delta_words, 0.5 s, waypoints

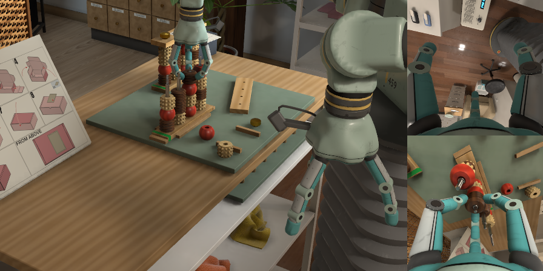R -15 671 1581, -1 100 0, 9 0 -100, 33, tips 0 -24 146, 21 13 146, -21 13 146. L 199 516 760, 0 100 0, -19 0 98, 142, tips 0 82 147, 71 -41 147, -71 -41 147. Base. Camera 826, 2 48 88, 100 -3 0

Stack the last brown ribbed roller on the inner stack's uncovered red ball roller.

R up 13 near 1 tipright 1 open 9t500495500i504503501m496503501 L right 0 tipaway 0 B500500500
